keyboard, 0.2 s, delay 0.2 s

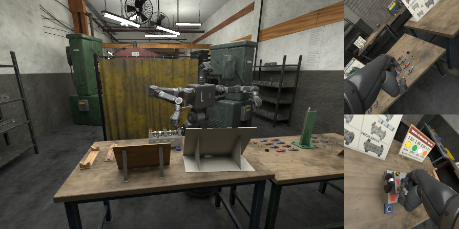R 36 453 1257, 0 100 0, -38 0 -93, 0, tips 15 36 106, 20 56 108, 7 45 70, -10 41 62, -22 41 56. L 838 385 1626, -1 100 -7, 11 7 99, 12, tips 17 -28 107, 18 -66 108, 6 -43 74, -10 -40 66, -22 -39 60. Base. Camera 590, 0 26 97, 100 1 0

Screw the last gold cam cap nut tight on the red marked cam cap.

R> z7 thumb -5 0 0 index 5 -1 0 L> d1
